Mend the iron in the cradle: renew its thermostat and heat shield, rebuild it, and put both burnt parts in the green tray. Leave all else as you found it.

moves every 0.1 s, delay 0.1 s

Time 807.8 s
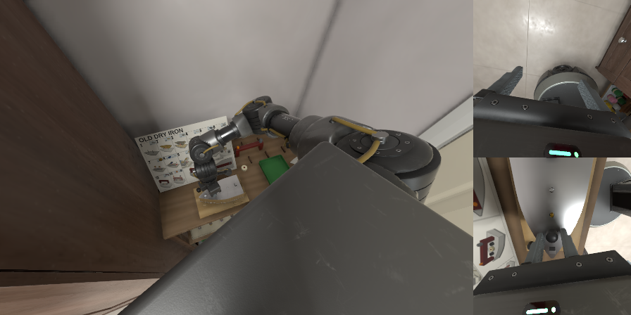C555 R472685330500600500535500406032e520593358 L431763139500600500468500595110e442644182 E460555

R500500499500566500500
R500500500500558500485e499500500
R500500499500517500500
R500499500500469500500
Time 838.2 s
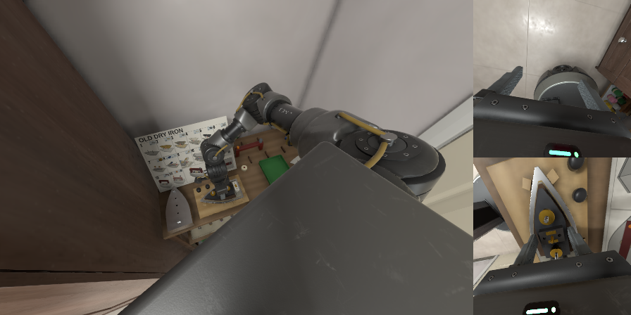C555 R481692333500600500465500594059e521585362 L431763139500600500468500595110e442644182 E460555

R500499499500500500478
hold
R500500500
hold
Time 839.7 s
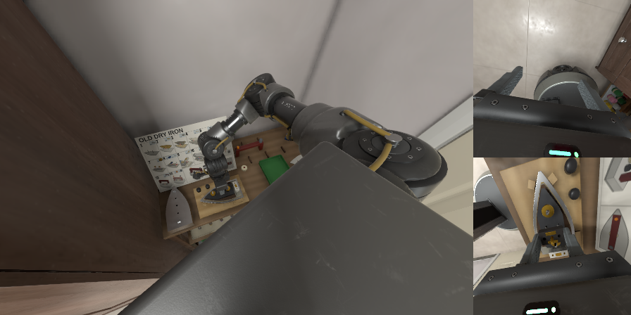C555 R483680333500600500465500594043e523577365 L432763139500600500468500595110e442644182 E460555

R536480508
R550485510
R558490511
R563495512
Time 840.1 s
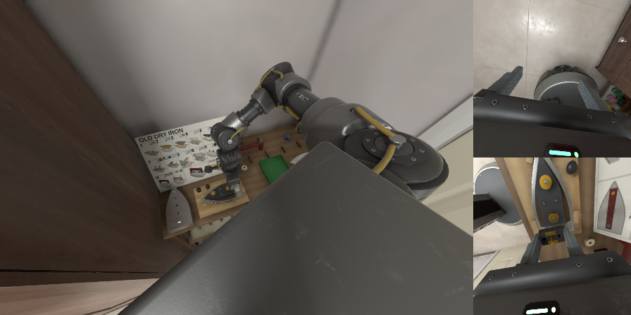C555 R500673337500600500465500594043e541572370 L432763139500600500468500595110e442644182 E460555

R562497512
R562500512
R561503511
R561506511
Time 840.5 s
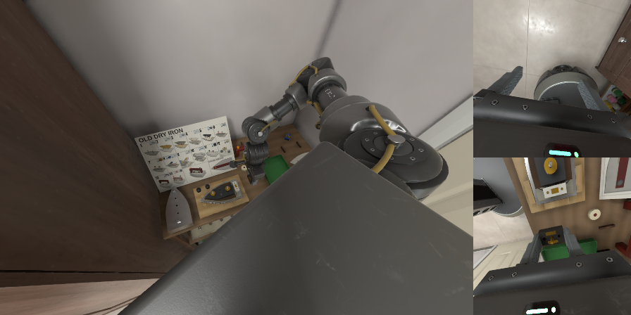C555 R525673341500600500465500594043e569570368 L432763139500600500468500595110e442644182 E460555

R559508511e563489482
R553511511
R545514510
R534516507
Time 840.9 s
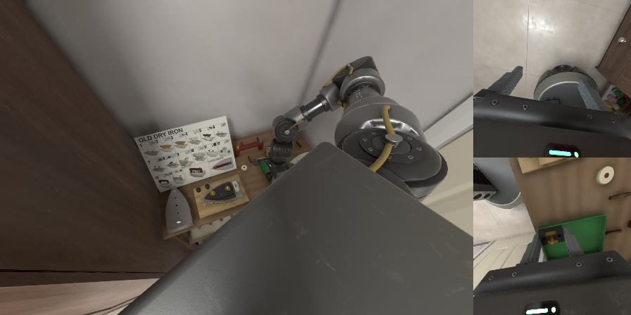C555 R545677346500600500465500594043e590566361 L431763139500600500468500595110e442644182 E460555

R525517505500499500500
R514516503
R506513501
R501507500
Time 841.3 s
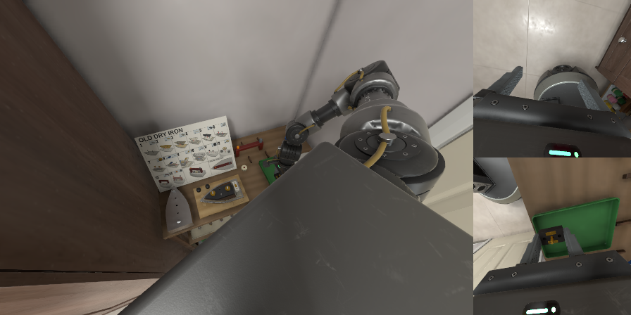C555 R553683347500600500464500593043e594568358 L431763139500600500468500595110e442644182 E460555

hold
hold
R500500499
hold
hold
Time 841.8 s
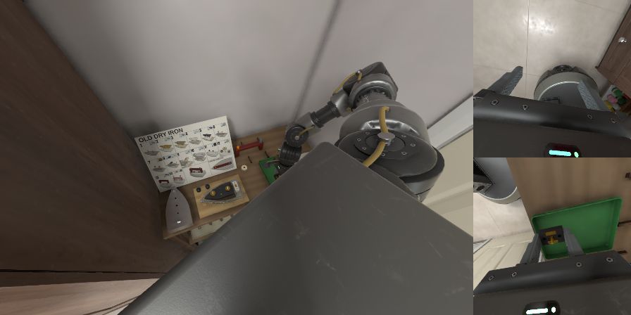C555 R553684347500600500464500593043e594568358 L431763139500600500468500595110e442644183 E460555

hold
R498506500500501500500
R497514500
R497523500
R497528501e490520500
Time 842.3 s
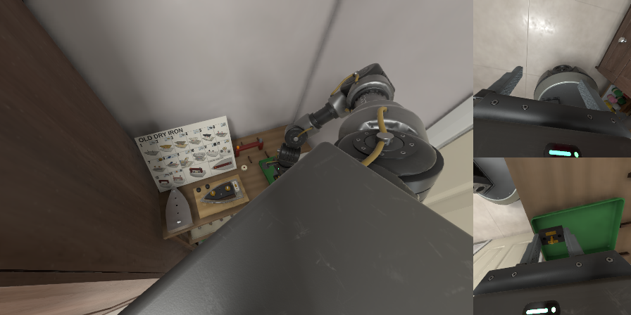C555 R552688347500600500465500594043e591572359 L431763139500600500468500595110e442644183 E460555

R499528500500501500500
R500525500
R500518500
R500512500
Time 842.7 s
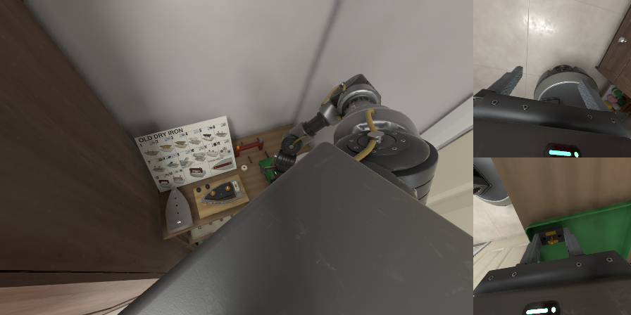C555 R551698347500600500466500594043e587579359 L431763139500600500468500595110e442644182 E460555

hold
R500502500500500500511
R500500500
hold
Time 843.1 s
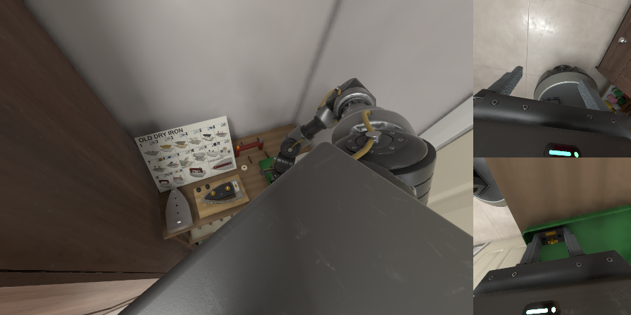C555 R552701347500600500466500594050e587580359 L431763139500600500468500595110e442644182 E460555

hold
hold
hold
R500491500
R500482500500500500483
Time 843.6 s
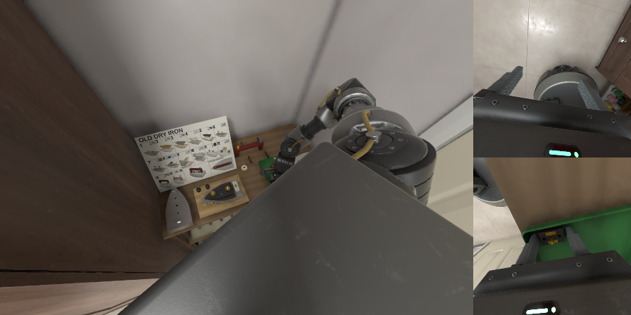C555 R552700347500600500466500594054e587579359 L431763139500600500468500595110e442644182 E460555

R498471500
R496467499500504500500
R492469498500515500500
R488474498500529500500
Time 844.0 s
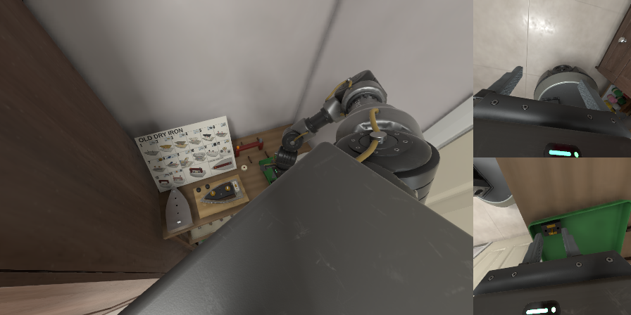C555 R550688347500600500473500596037e592572359 L431763139500600500468500595110e442644182 E460555

R483478497500541500500
R478480497500549500500
R475483495500553500500e482498510
R474485495500553500500e479499511
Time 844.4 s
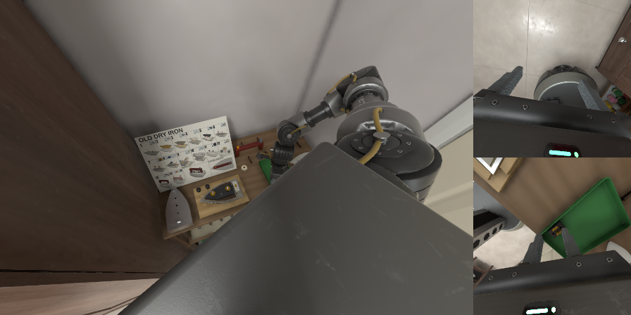C555 R542680345500600500534500594037e589571360 L431763139500600500468500595110e442644182 E460555

R471487495500553500500
R471489495499553499500
R470491494499554500500
R471492494500554500500
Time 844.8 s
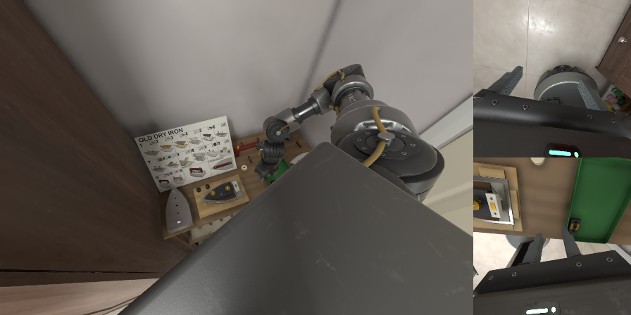C555 R531675343500600500588500548037e579572364 L431763139500600500468500595110e442644182 E460555

R470493494500554500500
R469494495500554499500e465504509
R469495495500553499500e466503509
R469496495500554500500e465504506
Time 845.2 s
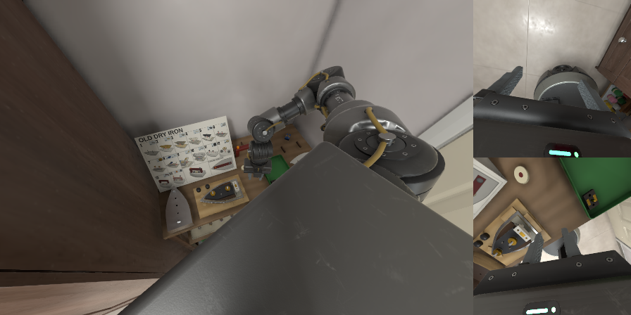C555 R519673341500600500597500477037e566575367 L431763139500600500468500595110e442644182 E460555

R470498494500554500500
R470499494500554500500
R471500494500554500500
R471501495500554500500
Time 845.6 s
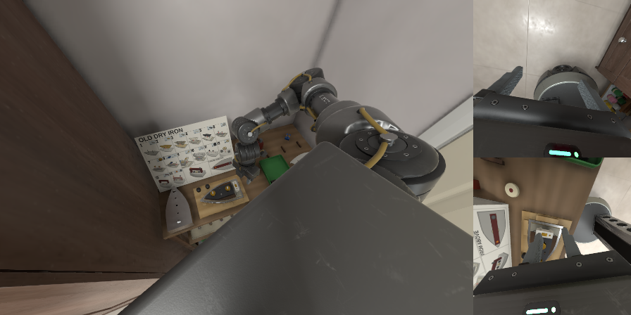C555 R507672339500600500558500418037e554578368 L431763139500600500468500595110e442644183 E460555

R473502495500553500500
R476503495500553500500e475507498
R479504496500553500500e478507497
R481505497500554500500e482507497
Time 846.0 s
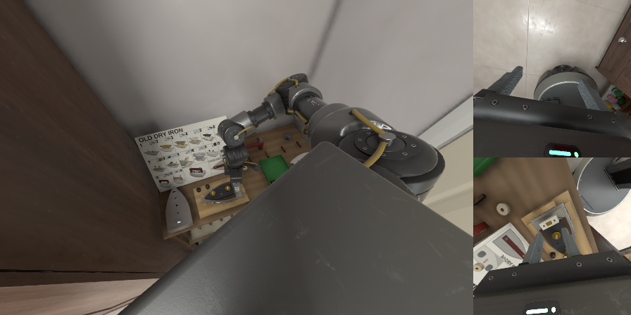C555 R497673337500600500489500401037e544581367 L432763139500600500468500595110e442644183 E460555

R483506497500554500500
R485506497500552500500
R489507498500544500500
R492508498500533501500
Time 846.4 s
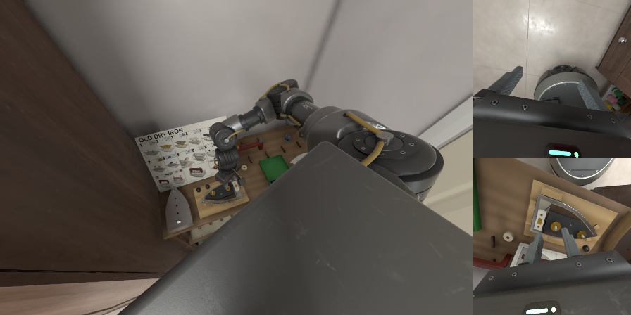C555 R492676336501600500428500430037e539585366 L432763139500600500468500595110e442644182 E460555

R495509499500519501500
R497509499
R499506500500501500500
hold
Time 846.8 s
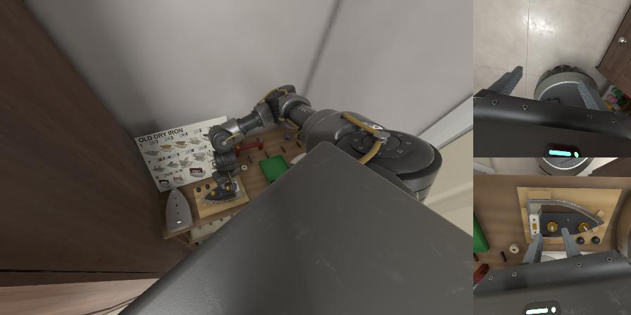C555 R490679336500600500418500443037e539588364 L431763139500600500468500595110e442644182 E460555

hold
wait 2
R500509500500498500500
R500519500500497500500
R500526500500497500500
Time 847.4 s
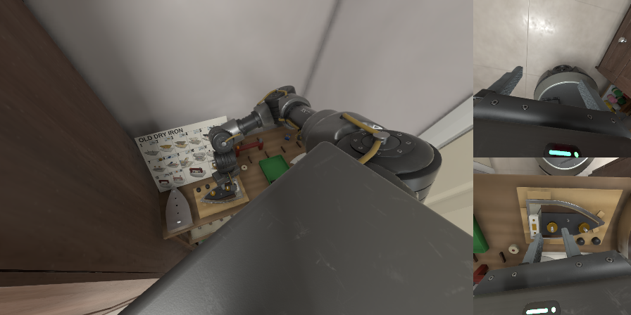C555 R490681336500600500418500442037e539590363 L431763139500600500468500595110e442644182 E460555

R500525500e499512494
R501519500e499508496
R500511500500496500478
R500505500500476500500
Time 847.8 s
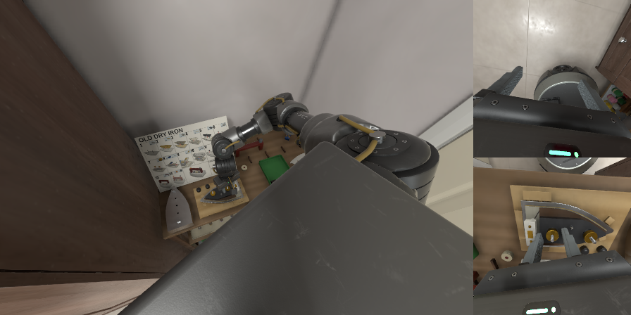C555 R490690336500600500420500440037e538594362 L431763139500600500468500595110e442644182 E460555

R500502500500453500500
R500500500500439501500e492489504
R500499500500436500500
R500499500500436500500
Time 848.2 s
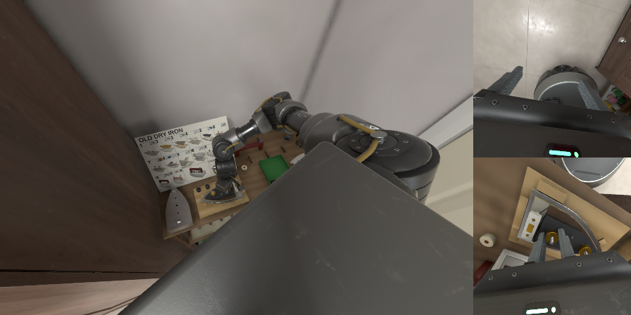C555 R490691336500600500470500405023e536590363 L431763139500600500468500595110e442644182 E460555

R500499500500435500500e490488504
R500499500500435500500
R500499499500436500500
R500499499500436500500e489487503
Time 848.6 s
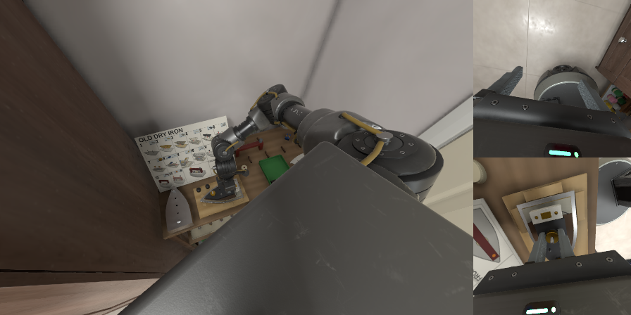C555 R490691336500600500554500416023e532586364 L432763139500600500468500595110e442644183 E460555

R500499499500436500500
R500499499500435500500
R500499499500435500500e488488502
R500499499500436500500e494494501
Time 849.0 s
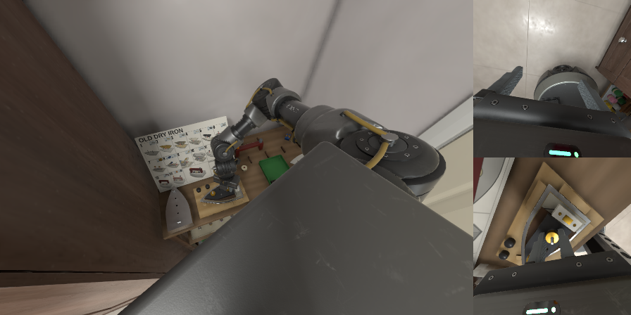C555 R490691336500600500599500487023e527581365 L432763139500600500468500595110e442644182 E460555

R500499499500436500500
R500499499500436500500e501500500
R500499499500436500500
R501499499500435500500e504501501
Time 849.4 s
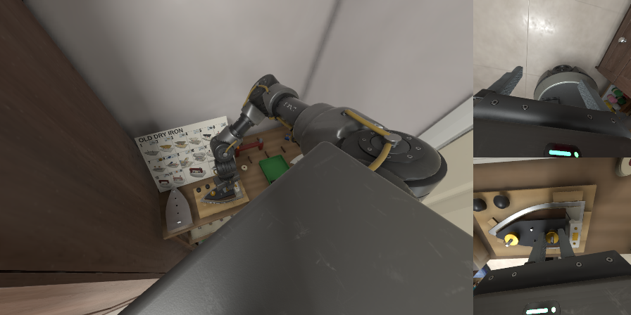C555 R490691336500600500574500568023e526581365 L432763139500600500468500595110e442644182 E460555

R501499499500435500500
R501499499500435500500e502501500
R501499499500435500500e500499500
R501499500500436500500e502501500
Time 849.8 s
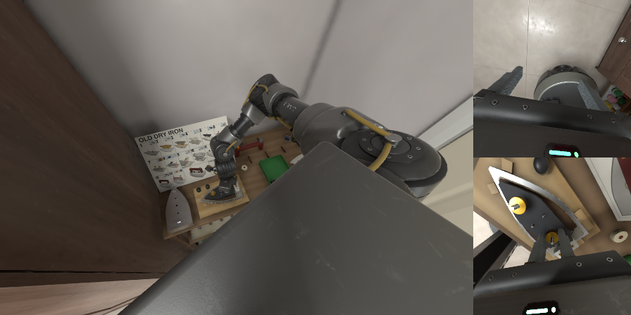C555 R490691336500600500494500600023e527580365 L432763139500600500468500595110e442644182 E460555

R501499500500436500500e502501500
R501499500500436500500e503500501
R501499500500435500500
R501499500500436500500
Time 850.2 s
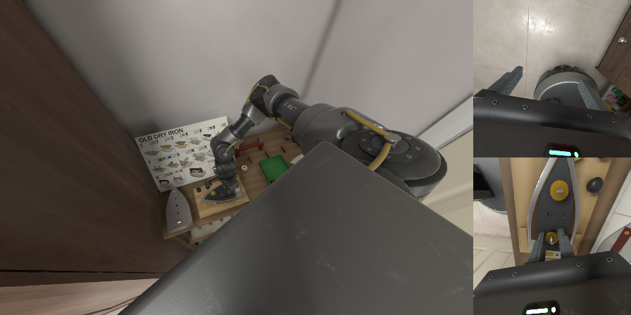C555 R490691336500600500420500560023e526580365 L432763139500600500468500595110e442644182 E460555

R500499500500443500510
R500499500500484500500
R500499500500530500500
R501499500500558500500
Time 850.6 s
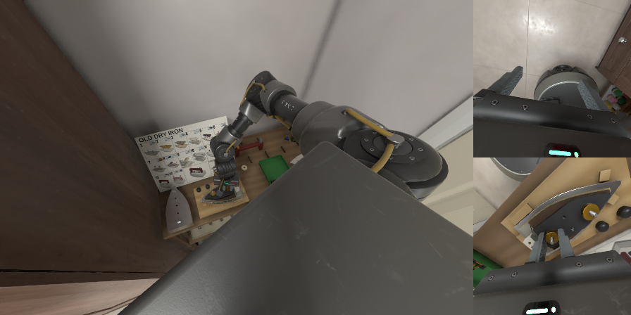C555 R490691336500600500401500516033e525579365 L432763139500600500468500595110e442644182 E460555

R501500500500564500500
R500500500500565500500e511511499
R500500500500565500500
R499500500500564500500
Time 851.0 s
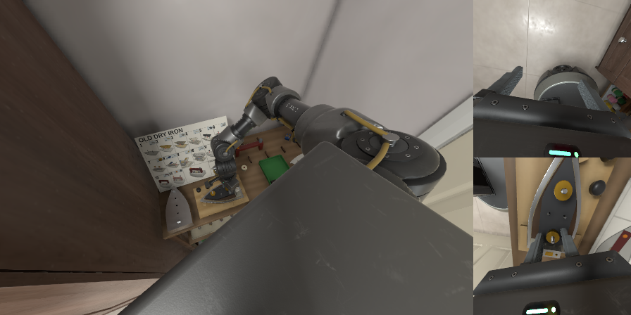C555 R490690336500600500448500586033e530583365 L431763139500600500468500595110e442644183 E460555

R500500500500564500500
R500500500500564500500
R500500500500564500500
R500500500500564500500e507510496
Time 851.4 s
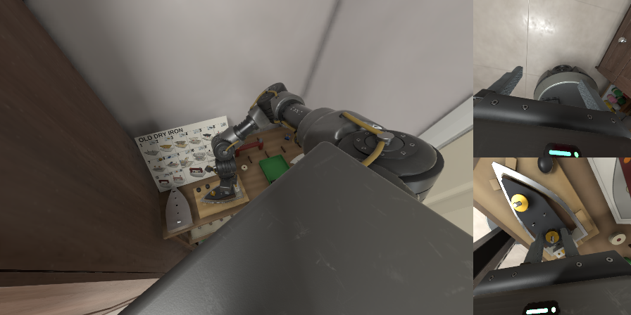C555 R490690336500600500532500595033e535588364 L431763139500600500468500595110e442644183 E460555

R500500500500564500500
R500500500500565500500
R500500500500565500500
R500500500500565500500
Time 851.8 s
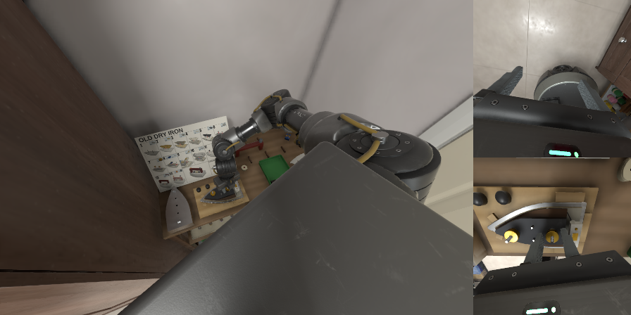C555 R490690336500600500593500536033e538593362 L432763139500600500468500595110e442644182 E460555

R500500500500565500500e504509496
R500501500500564499500
R500500500500564500500
R500500500500564500500
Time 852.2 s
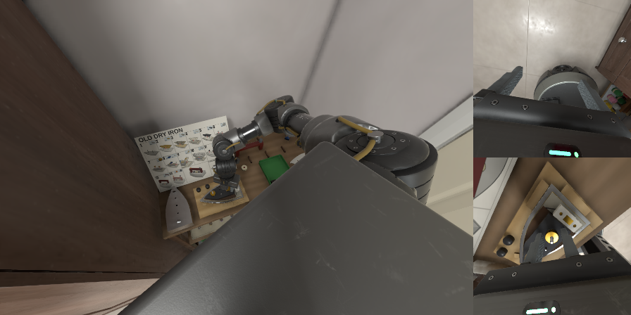C555 R490690336500600500587500451033e540596360 L431763139500600500468500595110e442644183 E460555

R500500500500564500500
R500500500500564500500
R500500500500565500500e502503498
R500500500500564500500e500498501
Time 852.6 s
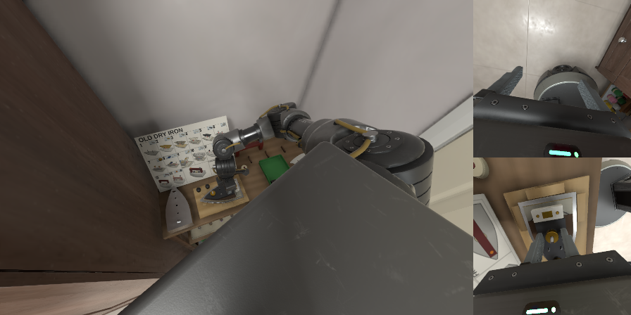C555 R490690336500600500519500402033e542600358 L431763139500600500468500595110e442644183 E460555

R500500500500564500500e499498501
R500500499500565500500e499499501
R500500500500561500500
R500500500500540500500
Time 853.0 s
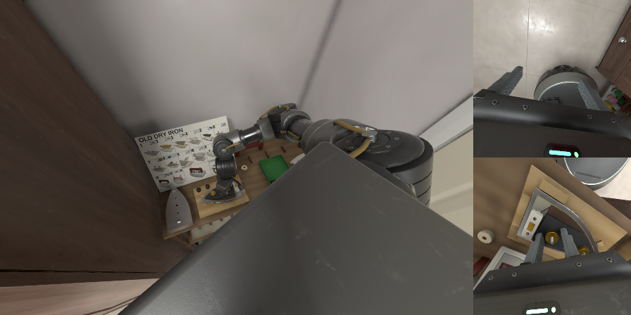C555 R490690336500600500437500423033e542600358 L432763139500600500468500595110e442644183 E460555

R500500500500518500500
hold
hold
hold
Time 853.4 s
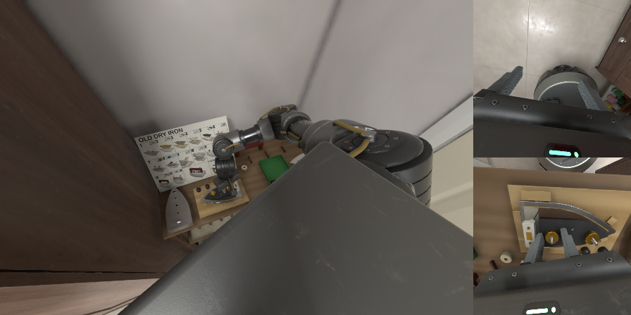C555 R490690336500600500419500441033e542601358 L431763139500600500468500595110e442644183 E460555

R501500500500475500485
R501500500500451500500e496490505
R500499500500437500500
R500499500500435500500
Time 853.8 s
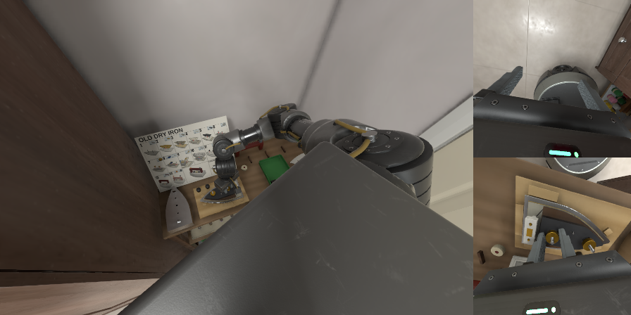C555 R490691336500600500449500414024e541598359 L431763139500600500468500595110e442644182 E460555

R500499500500435500500
R500499500500435500494e492488506
R500499500500435500500
R500499499500436500500
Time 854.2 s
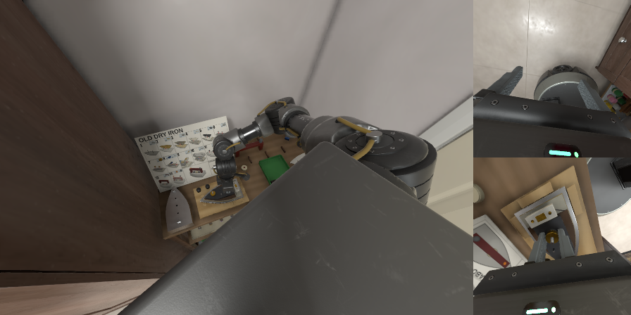C555 R490691336500600500534500406024e539594361 L431763139500600500468500595110e442644182 E460555

R500499499500436500500
R500499499500436500500e490488504
R500499499500435500500
R500499499500436500500
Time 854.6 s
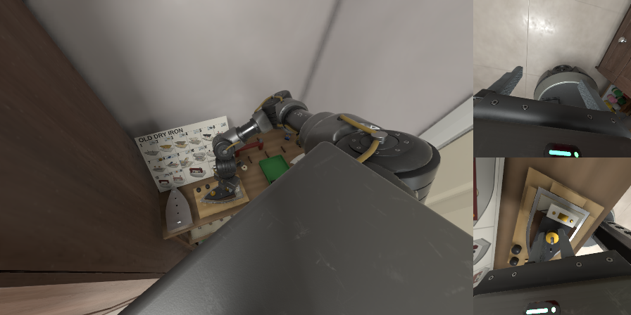C555 R490691336500600500594500466024e536590363 L431763139500600500468500595110e442644182 E460555

R500499499500435500500
R501499499500435500500e487488503
R501499499500435500500
R501499499500436500500
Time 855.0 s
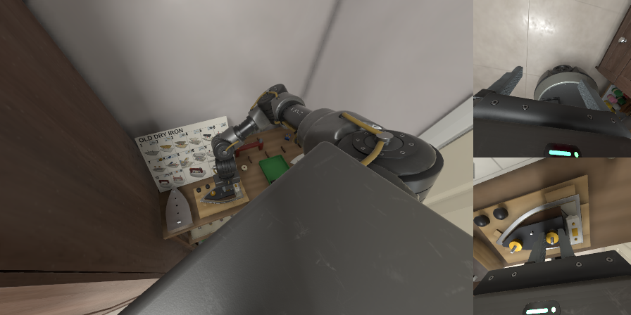C555 R490691336500600500586500551024e532585364 L432763139500600500468500595110e442644182 E460555

R501499499500436500500
R501499499500436500500e487487502
R501499499500436500500
R502499499500436500500e495494501
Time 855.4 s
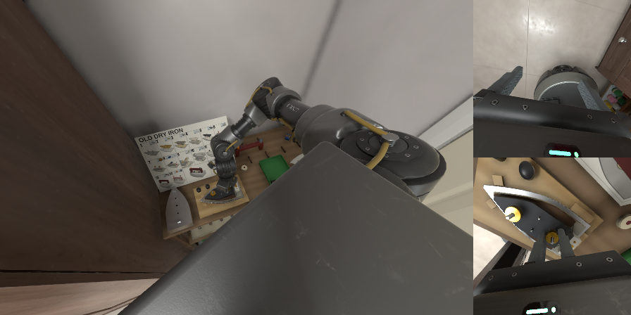C555 R490690336500600500517500599024e527580365 L432763139500600500468500595110e442644182 E460555

R502499499500435500500e501500500
R502499500500435500500e502501500
R502499500500435500500e501500500
R501499500500436500500e500500500
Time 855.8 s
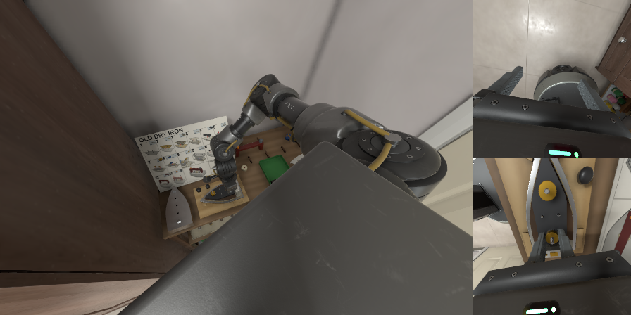C555 R490690336500600500435500576024e527580365 L432763139500600500468500595110e442644182 E460555

R501499500500436500500
R501499500500443500510
R501499501500484500500
R501499501500530500500
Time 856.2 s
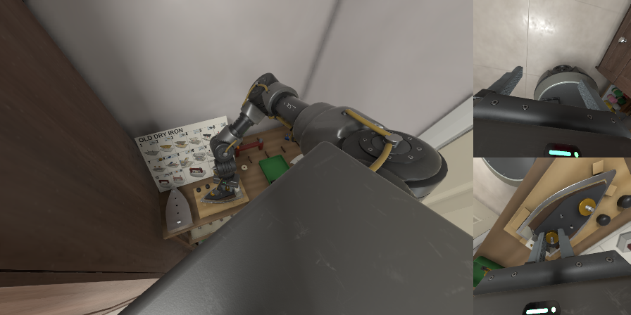C555 R490690336500600500400500507030e525579365 L432763139500600500468500595110e442644182 E460555

R500500500500558500500
R500500500501564500500
R500500500500564500500
R500500500500565500500e511510498
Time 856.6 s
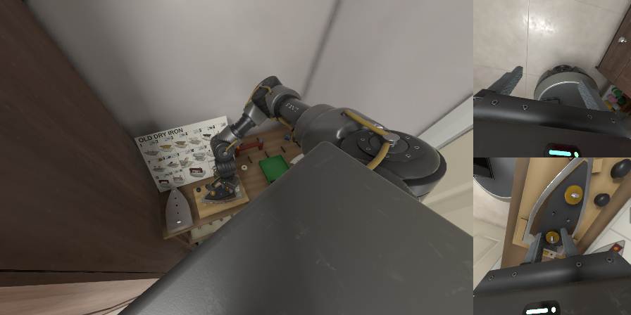C555 R490690336500600500430500572034e530584365 L431763139500600500468500595110e442644182 E460555

R500500500500565500500
R500500500500565500500
R500500500500565500500
R500500500500564500500
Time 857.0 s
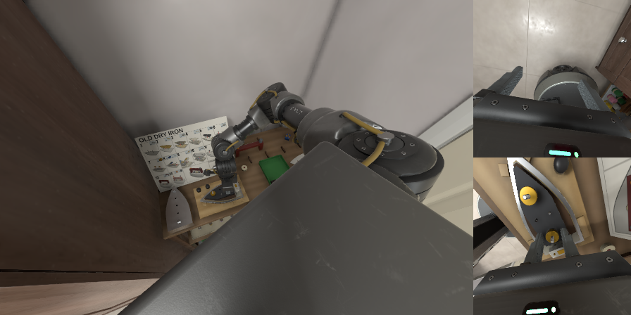C555 R490690336500600499512501599034e535588364 L432763139500600500468500595110e442644182 E460555

R500500500500564500500
R500500500500564500500e506509497
R500500500500564499500
R500500500500564499500
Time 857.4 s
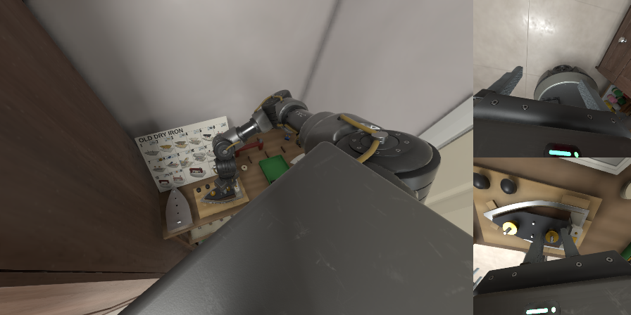C555 R490690336500600500583500555034e538592362 L431763139500600500468500595110e442644183 E460555

R500500500500564500500
R500500500500564500500
R500500500500565500500
R500500500500565500500e504509495
